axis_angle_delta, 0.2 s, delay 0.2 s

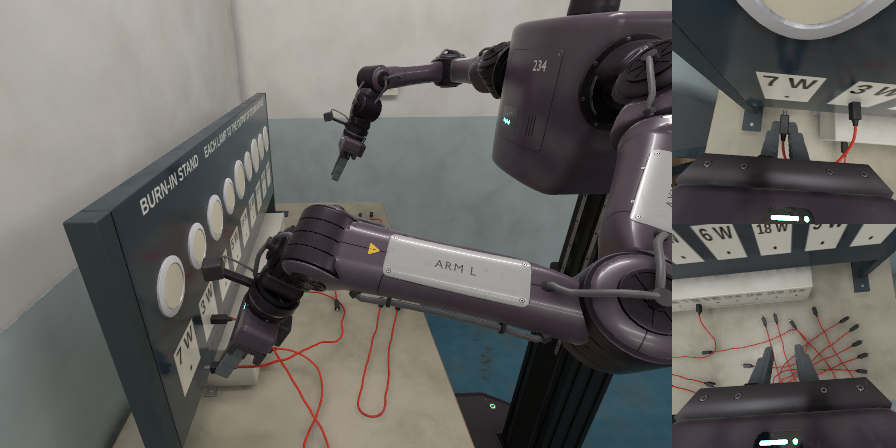R 463 -368 260, 41 -1 -91, 0 -100 0, 30. L 643 273 184, 55 0 -84, 0 -100 0, 12. Base. Camera 495 669 596, -3 -90 -43, -100 3 -1

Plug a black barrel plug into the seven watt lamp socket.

right position: 0.0 0.0 0.0
left position: 1.0 -0.1 -0.1; gripper: 0.0
base: 0.0 0.0 0.0
